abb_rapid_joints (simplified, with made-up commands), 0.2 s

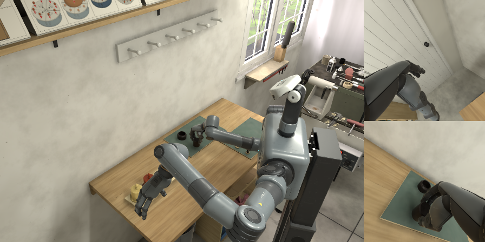R joints -10 20 -3 118 -8 -80 48, 473 -385 944, 1 0 -100, 77 -64 1, 33, tips 11 22 123, 26 71 124, 6 73 124, -14 43 57. L joints 76 96 -59 113 -108 97 -92, 507 339 1230, 0 -1 -100, -56 -83 1, 96, tips 17 13 122, 29 -106 123, 6 -107 125, -18 -107 121. Torso joints 773. Camera 237 1042 2169, 18 -78 -60, -97 -24 2
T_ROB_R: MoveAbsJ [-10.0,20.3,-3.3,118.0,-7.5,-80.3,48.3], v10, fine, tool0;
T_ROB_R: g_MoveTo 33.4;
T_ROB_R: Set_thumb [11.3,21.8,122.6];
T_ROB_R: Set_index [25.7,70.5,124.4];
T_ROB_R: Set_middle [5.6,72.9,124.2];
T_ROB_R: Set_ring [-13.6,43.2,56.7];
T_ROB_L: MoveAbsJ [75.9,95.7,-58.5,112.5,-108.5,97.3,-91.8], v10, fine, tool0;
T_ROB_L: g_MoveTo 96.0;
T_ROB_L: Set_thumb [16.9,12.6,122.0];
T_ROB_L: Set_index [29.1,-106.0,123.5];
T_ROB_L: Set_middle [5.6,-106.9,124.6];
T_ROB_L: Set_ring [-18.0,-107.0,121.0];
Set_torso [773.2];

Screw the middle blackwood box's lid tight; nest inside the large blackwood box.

T_ROB_R: MoveAbsJ [-9.1,20.6,-2.7,119.3,-6.7,-82.3,47.4], v80, fine, tool0;
T_ROB_R: g_MoveTo 18.6;
T_ROB_R: Set_thumb [18.3,57.5,109.9];
T_ROB_R: Set_index [23.7,51.8,118.6];
T_ROB_R: Set_middle [5.6,55.2,117.9];
T_ROB_R: Set_ring [-13.5,43.3,56.7];
